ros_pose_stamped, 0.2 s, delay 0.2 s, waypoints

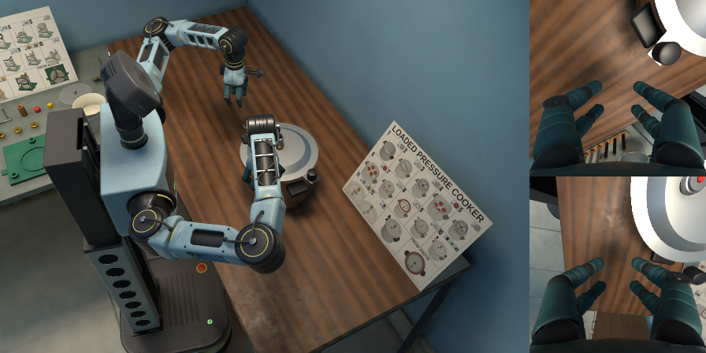R 372 -79 244, 3 1 -100, 91 41 3, 34, tips 18 -25 131, 19 25 131, -19 25 131, -19 -25 131. L 364 296 233, 0 0 -100, -41 -91 0, 39, tips 18 28 131, 19 -28 131, -19 -27 131, -19 27 131. Base. Camera 203 -863 1282, 13 61 -78, 98 -22 0
right_pose: {position: {x: 0.3718, y: -0.0789, z: 0.2441}, orientation: {x: 0.541, y: 0.841, z: 0.012, w: 0.007}}
right_gripper: {position: 0.0343}
right_thumb: {thumb_x: 0.0182, thumb_y: -0.0251, thumb_z: 0.1310}
right_index: {index_x: 0.0186, index_y: 0.0254, index_z: 0.1306}
right_middle: {middle_x: -0.0186, middle_y: 0.0248, middle_z: 0.1309}
right_ring: {ring_x: -0.0186, ring_y: -0.0250, ring_z: 0.1310}
left_pose: {position: {x: 0.3635, y: 0.2959, z: 0.2328}, orientation: {x: -0.978, y: 0.208, z: 0.001, w: 0.000}}
left_gripper: {position: 0.0394}
left_thumb: {thumb_x: 0.0180, thumb_y: 0.0277, thumb_z: 0.1313}
left_index: {index_x: 0.0186, index_y: -0.0279, index_z: 0.1310}
left_middle: {middle_x: -0.0186, middle_y: -0.0275, middle_z: 0.1312}
left_ring: {ring_x: -0.0186, ring_y: 0.0273, ring_z: 0.1309}
base: {forward: 0.0000, left: 0.0000, turn_left: 0.000}

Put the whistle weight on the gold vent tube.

right_pose: {position: {x: 0.3445, y: -0.1199, z: 0.2201}, orientation: {x: 0.541, y: 0.841, z: 0.000, w: 0.002}}
right_gripper: {position: 0.0346}
right_index: {index_x: 0.0186, index_y: 0.0256, index_z: 0.1306}
right_middle: {middle_x: -0.0186, middle_y: 0.0246, middle_z: 0.1311}
right_ring: {ring_x: -0.0186, ring_y: -0.0246, ring_z: 0.1312}
left_pose: {position: {x: 0.3635, y: 0.2956, z: 0.2328}, orientation: {x: -0.978, y: 0.208, z: 0.001, w: 0.004}}
left_gripper: {position: 0.0396}
left_index: {index_x: 0.0186, index_y: -0.0276, index_z: 0.1310}
left_middle: {middle_x: -0.0186, middle_y: -0.0273, middle_z: 0.1312}
left_ring: {ring_x: -0.0186, ring_y: 0.0272, ring_z: 0.1312}
base: {forward: -0.0001, left: 0.0000, turn_left: -0.001}
